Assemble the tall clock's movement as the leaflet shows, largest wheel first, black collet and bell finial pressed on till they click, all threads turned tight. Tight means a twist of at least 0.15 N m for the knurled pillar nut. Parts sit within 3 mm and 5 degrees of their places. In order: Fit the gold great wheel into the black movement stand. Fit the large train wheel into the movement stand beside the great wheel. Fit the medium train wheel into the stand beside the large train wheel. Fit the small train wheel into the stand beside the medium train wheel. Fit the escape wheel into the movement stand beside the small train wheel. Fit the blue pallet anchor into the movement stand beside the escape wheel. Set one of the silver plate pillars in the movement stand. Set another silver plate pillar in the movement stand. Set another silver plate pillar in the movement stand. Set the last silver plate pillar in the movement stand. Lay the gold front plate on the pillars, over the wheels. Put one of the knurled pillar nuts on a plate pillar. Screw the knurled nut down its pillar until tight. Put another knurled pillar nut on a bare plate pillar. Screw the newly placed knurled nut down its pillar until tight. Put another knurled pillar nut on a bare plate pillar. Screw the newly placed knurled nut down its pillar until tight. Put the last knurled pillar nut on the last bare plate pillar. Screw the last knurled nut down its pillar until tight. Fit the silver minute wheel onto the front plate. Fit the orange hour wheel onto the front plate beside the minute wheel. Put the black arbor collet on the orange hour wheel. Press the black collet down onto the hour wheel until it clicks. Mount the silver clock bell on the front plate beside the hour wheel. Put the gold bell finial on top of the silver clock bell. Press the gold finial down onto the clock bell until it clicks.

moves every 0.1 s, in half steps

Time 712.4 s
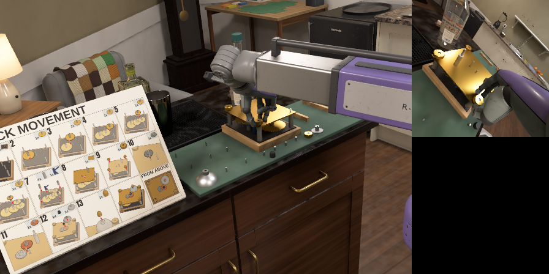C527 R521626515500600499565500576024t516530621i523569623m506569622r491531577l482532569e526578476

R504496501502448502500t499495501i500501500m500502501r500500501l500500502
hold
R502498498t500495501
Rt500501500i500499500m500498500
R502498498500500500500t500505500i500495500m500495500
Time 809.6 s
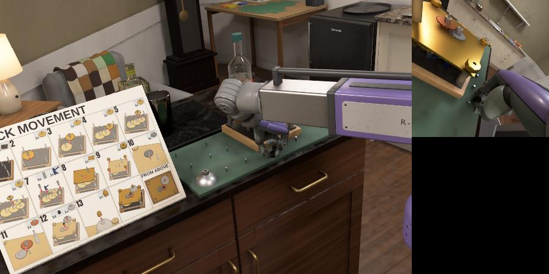C527 R528645501500600500592500540010t516536622i524561623m506560623r492530570l483531562e525593471

R502496500
R502494500
R502488500
R502484498
R502482498
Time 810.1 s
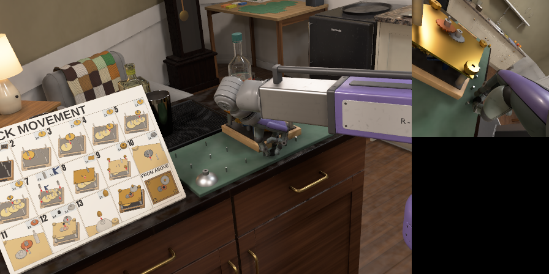C527 R528643501500600500592500540010t516536622i524561623m506560623r492530570l483531562e525592472

R502484498
R502486500
hold
hold
hold
hold
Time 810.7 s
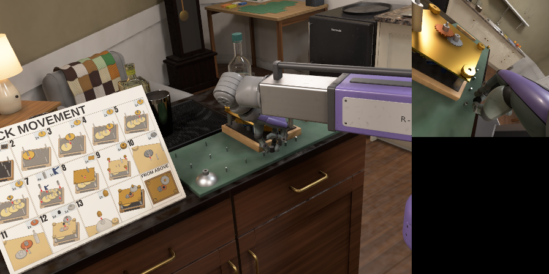C527 R528641501500600500592500540010t516536622i524561623m506560623r492530570l483531562e525590472

R502478498
R502454498500498500500
R502428500500496500500
R501414504500494498500
R501416516500492498500
